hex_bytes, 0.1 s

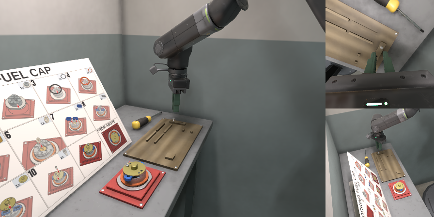R 56 278 745, 0 100 0, -13 0 99, 16. Base. Camera 344, 1 35 94, 100 -2 0

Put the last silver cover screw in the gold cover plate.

7F280B831800800800DB8800800800
